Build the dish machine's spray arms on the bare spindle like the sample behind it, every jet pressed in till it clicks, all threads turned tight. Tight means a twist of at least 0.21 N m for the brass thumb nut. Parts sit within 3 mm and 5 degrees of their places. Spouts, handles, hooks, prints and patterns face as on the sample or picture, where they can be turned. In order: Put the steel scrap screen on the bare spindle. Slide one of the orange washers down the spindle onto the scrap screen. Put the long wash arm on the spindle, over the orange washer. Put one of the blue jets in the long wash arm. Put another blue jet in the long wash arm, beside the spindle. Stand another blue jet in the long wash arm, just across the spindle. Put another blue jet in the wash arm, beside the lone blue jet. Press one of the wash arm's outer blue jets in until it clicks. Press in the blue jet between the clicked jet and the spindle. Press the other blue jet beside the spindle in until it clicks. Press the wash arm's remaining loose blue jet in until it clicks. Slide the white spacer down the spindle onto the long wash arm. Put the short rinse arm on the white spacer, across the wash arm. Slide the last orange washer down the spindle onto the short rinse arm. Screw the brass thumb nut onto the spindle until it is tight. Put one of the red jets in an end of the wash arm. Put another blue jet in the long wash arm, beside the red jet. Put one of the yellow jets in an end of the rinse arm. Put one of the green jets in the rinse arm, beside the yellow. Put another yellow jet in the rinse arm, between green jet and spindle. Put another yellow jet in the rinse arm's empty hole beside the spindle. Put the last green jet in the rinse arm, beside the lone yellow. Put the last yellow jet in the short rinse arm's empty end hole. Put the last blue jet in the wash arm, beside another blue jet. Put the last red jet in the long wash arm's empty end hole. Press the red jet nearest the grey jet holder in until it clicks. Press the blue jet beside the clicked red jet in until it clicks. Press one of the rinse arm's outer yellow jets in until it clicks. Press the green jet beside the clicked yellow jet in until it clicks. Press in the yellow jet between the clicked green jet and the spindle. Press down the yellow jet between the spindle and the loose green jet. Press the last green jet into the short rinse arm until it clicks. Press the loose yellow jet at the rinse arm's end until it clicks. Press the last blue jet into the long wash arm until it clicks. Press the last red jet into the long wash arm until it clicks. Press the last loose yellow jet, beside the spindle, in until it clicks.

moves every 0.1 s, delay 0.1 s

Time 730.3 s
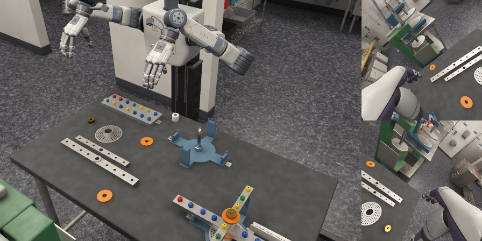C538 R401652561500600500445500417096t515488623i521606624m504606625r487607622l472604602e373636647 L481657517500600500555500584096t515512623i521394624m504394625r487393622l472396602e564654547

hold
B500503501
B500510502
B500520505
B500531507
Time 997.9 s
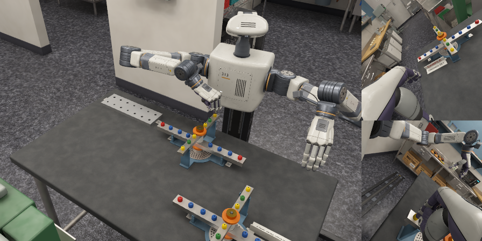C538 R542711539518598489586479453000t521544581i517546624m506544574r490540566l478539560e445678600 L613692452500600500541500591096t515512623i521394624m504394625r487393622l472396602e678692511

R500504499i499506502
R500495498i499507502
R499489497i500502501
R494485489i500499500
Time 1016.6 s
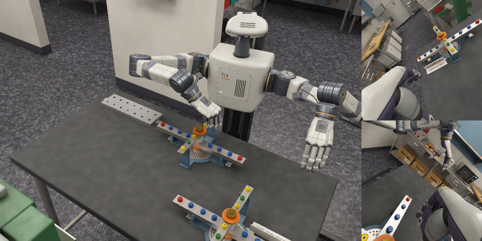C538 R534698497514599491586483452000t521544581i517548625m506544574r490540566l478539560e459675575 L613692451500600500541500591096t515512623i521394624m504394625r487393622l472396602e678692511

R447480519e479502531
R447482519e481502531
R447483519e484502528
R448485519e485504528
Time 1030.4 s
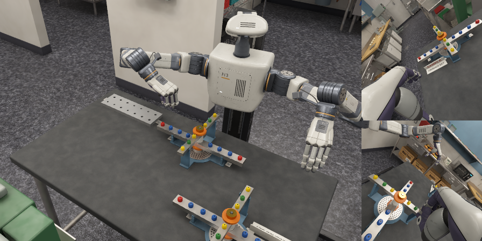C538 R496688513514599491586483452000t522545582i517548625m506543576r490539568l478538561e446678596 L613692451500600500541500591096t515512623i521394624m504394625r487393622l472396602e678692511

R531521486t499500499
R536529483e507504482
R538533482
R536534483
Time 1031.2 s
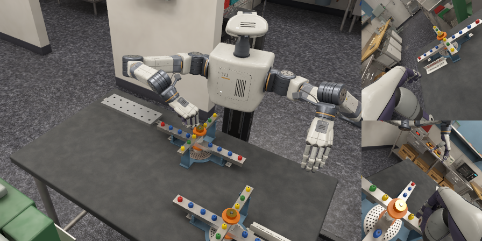C538 R516706502514599491586483452000t521544581i517548625m506543574r490540566l478538560e450682585 L613692451500600500541500591096t515512623i521394624m504394625r487393622l472396602e678691511

R500508500
R499509500
R499513499e499503501
R498518499e498505502
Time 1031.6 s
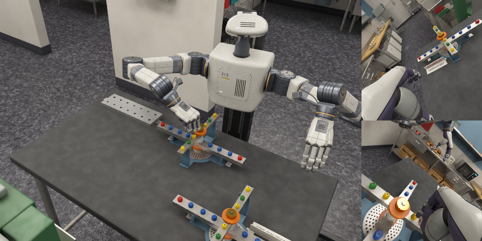C538 R517710502514599491586483452000t521544581i517548625m506543574r490540566l478538560e450684584 L613692451500600500541500591096t515512623i521394624m504394625r487393622l472396602e678691511

R497523499e497508503
R495530499
R494534498
R494536498
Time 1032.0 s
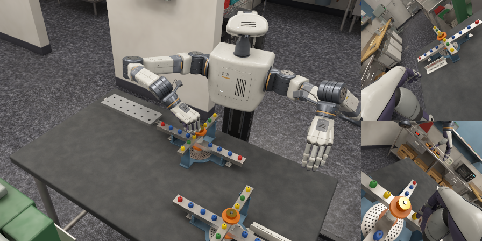C538 R518711502516598489586481452000t521544581i517547624m506543574r490540566l478538560e449685585 L613692452500600500541500591096t515512623i521394624m504394625r487393622l472396602e678691511

R498503496501500500500i500502501
R498503495
hold
hold
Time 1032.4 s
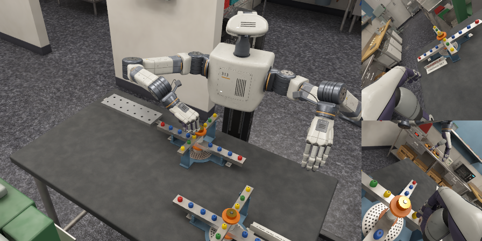C538 R517711501517598489585480452000t521544581i517548625m506543574r490540566l478538560e449687585 L613693451500600500541500591096t515512623i521394624m504394625r487393622l472396602e678692511

Ri499501500
R500503500
R500499500
R501490502i499503501e501490501
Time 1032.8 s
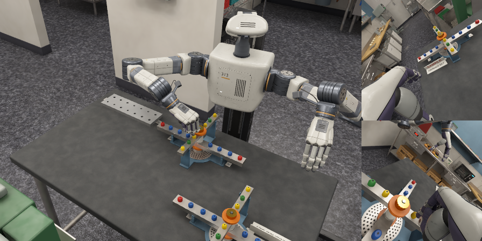C538 R517711501517598489586480452000t521544580i517547624m506543574r490540566l478538560e449686585 L613692451500600500541500591096t515512623i521394624m504394625r487393622l472396602e678692511

R501481503
R501475502i500502501
R501480501
Ri500499500
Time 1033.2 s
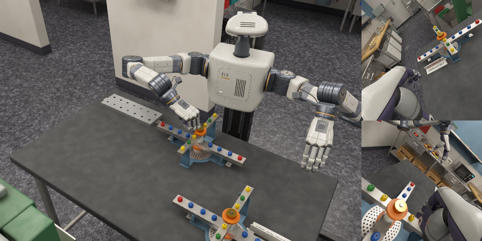C538 R517706502516598489586480452000t521544581i517549625m506543574r490540566l478538560e449683585 L613692451500600500541500591096t515512623i521394624m504394625r487393622l472396602e678691511

Ri500499500
hold
R500500500
R499499500
R494493503
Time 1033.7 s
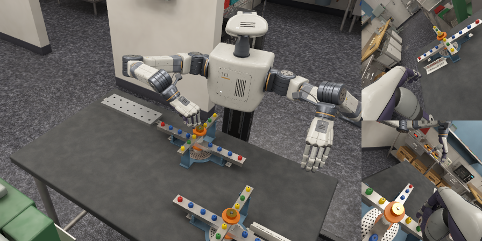C538 R517703502516598489586480452000t521544581i517548624m506543574r490540566l478538560e450682585 L613692451500600500541500591096t515512623i521394624m504394625r487393622l472396602e678691511

R486485506
R476477511501500500500
R467474515
R463474517501499501500e492493520
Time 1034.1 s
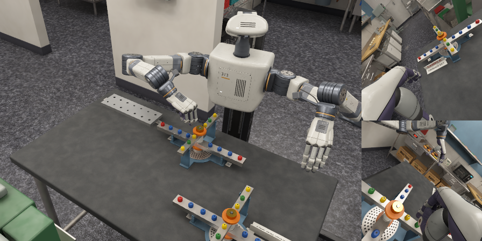C538 R513698504516598489586480452000t521544581i517548625m506543574r490540566l478538560e449681587 L613692451500600500541500591096t515512623i521394624m504394625r487393622l472396602e678691511

R461476518502499501500e493492519
R466482516e494494517
R473490512
R484496507501500501500
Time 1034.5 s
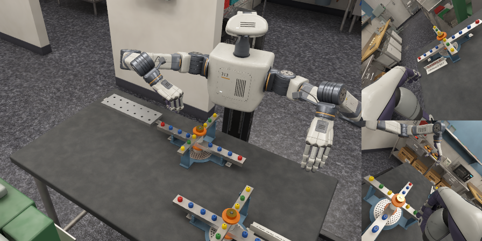C538 R499689511516598491586482453000t521544581i517548625m506543574r490540566l478538560e446679594 L613692451500600500541500591096t515512623i521394624m504394625r487393622l472396602e678691511

hold
hold
hold
hold
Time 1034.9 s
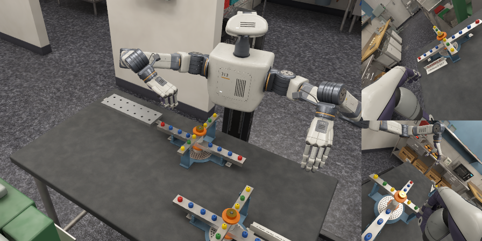C538 R495688513515599492586483452000t521544581i517548625m506543574r490540566l478538560e446679596 L613692451500600500541500591096t515512623i521394624m504394625r487393622l472396602e678691511

Rt500500501i499502501
Rt499499515i498515503
Rt497484537i497535504
Rt495456541i498550500
Rt496450528i500545496l501501500
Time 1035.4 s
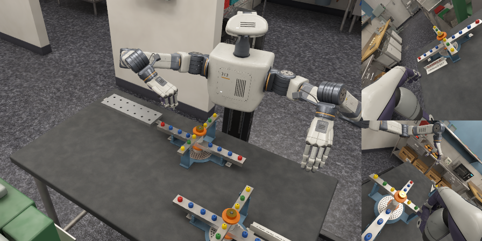C538 R495688513515599492586483452000t520543597i516560628m506543574r490540566l478538560e446679596 L613692451500600500541500591096t515512623i521394624m504394625r487393622l472396602e678691511

Rt498460508i501527495
Rt499480498
Rt499491498
hold
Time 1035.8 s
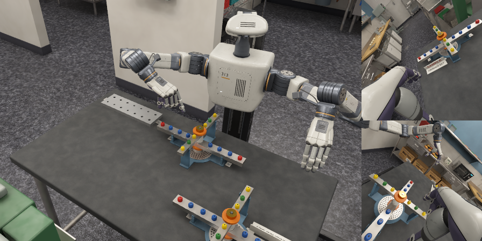C538 R495688513515599492586483452067t516492624i515604624m506543574r490540566l479539560e446679596 L613692451500600500541500591096t515512623i521394624m504394625r487393622l472396602e678691511

hold
R497499509497503497500
R493498519494506494500
R488502530491510491500
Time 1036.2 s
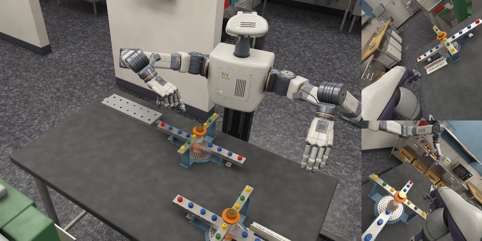C538 R495688514517598490585480451072t515488623i515606624m506543574r490540566l479539560e445679597 L613693451500600500541500591096t515512623i521394624m504394625r487393622l472396602e678691511

R486507537489511489500
R485514540488512488500
R486516539488512488500
R486518539489513488500
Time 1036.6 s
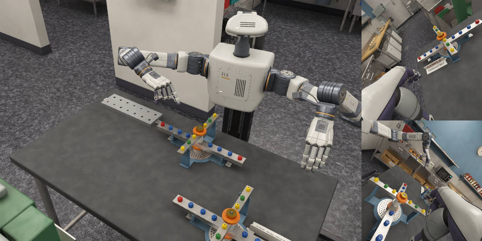C538 R491691527526592472573462444072t515487623i515606624m506543574r490540566l479539560e439688619 L612692451500600500541500591096t515512623i521394624m504394625r487393622l472396602e678691511

R486519539489513488500
R486521540488513488500
R486522540488512488500
R486523539488512488500
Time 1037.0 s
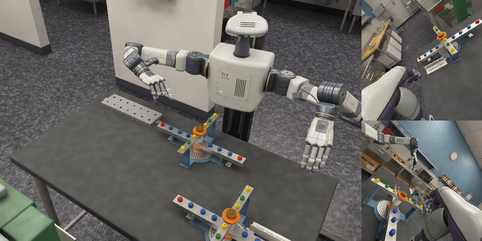C538 R486698541533582453556443440072t515487623i515606624m506543574r490540566l479539560e442696649 L613692451500600500541500591096t515512623i521394624m504394625r487393622l472396602e678691511

R486525538489512488500e537511570 Le500499500
R486527539489513488500e542522564
R486528538489512488500e544540555
R489528533490510490500e543545543
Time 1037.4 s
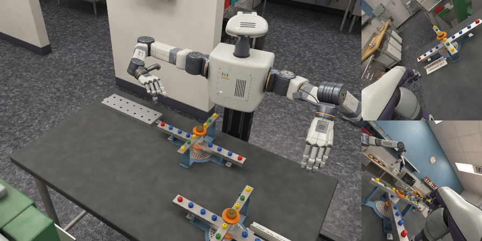C538 R482707555535568436537427443072t515487623i515606624m506543574r490540566l479539560e456700676 L613692451500600500541500591096t515512623i521394624m504394625r487393622l472396602e679691512

R493526524492507493500e536542529
R497518513496504496500e522525515
hold
hold
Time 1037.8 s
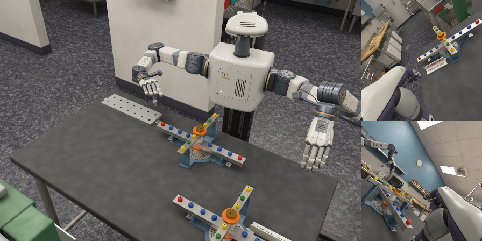C538 R479715563535558426525418448072t515487623i515606624m506543574r490540566l479539560e470715689 L613692451500600500541500591096t515512623i521394624m504394625r487393622l472396602e679691512

hold
hold
R495489502502500501500e499499499
R490477505504499502500e497498498
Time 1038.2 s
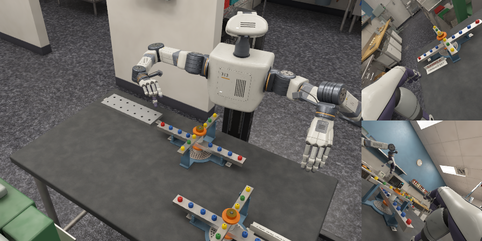C538 R479715563535558427525419447072t515487623i515606624m506543574r490540566l479539560e471715689 L613692451500600500541500591096t515512623i521394624m504394625r487393622l472396602e679691512

R482465509506499504500e494499494
R477462512508498504500e490502491
R476467512508499504500e489499490
R480477510507499503500
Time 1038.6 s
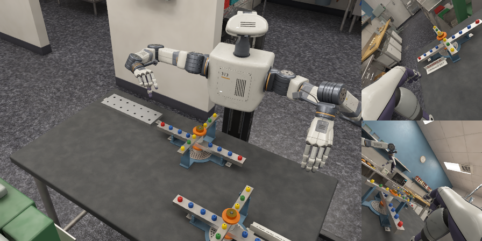C538 R472703567533566432529425441072t515487623i515606624m506543574r490540566l479539560e469715687 L613692451500600500541500591096t515512623i521394624m504394625r487393622l472396602e679691512

R488489506
R495495502
hold
hold
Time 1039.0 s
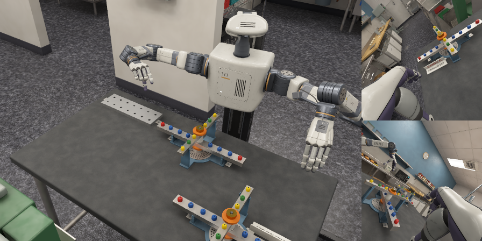C538 R468698570532570436531428438072t515487623i515606624m506543574r490540566l479539560e466714685 L613692451500600500541500591096t515512623i521394624m504394625r487393622l472396602e679691512

hold
hold
hold
hold
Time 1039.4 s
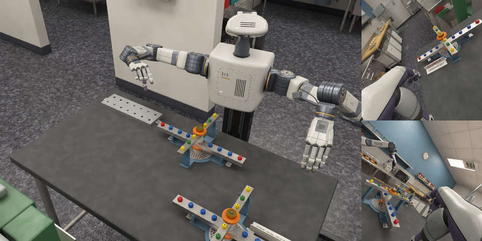C538 R468698570532570436531428438072t515487623i515606624m506543574r490540566l479539560e466714685 L613692451500600500541500591096t515512623i521394624m504394625r487393622l472396602e679691512

hold
hold
hold
hold
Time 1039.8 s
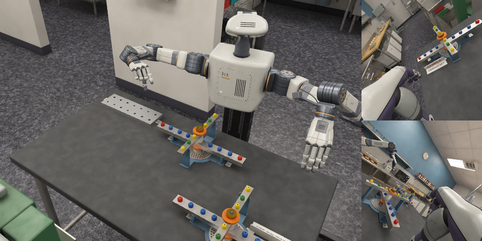C538 R468698570532570436531428438072t515487623i515606624m506543574r490540566l479539560e466714685 L613692451500600500541500591096t515512623i521394624m504394625r487393622l472396602e679691512

done
